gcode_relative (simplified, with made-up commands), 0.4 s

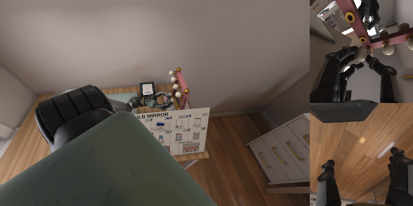R 92 -351 411, 0 -12 -99, 100 4 -1, 126, tips 0 -79 143, 23 77 145, 0 78 144, -23 78 145. L 455 330 978, 58 -74 33, 55 66 51, 23, tips 0 18 144, 23 -17 147, 0 -22 147, -23 1 143. Base. Head 49 53. Camera 100 57 1527, 40 45 -80, 75 -66 0

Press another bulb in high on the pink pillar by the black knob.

T2 G91 G1 X20.5 Y-14.0 Z-1.0 A0.3 B-0.3 C1.0 S7.9
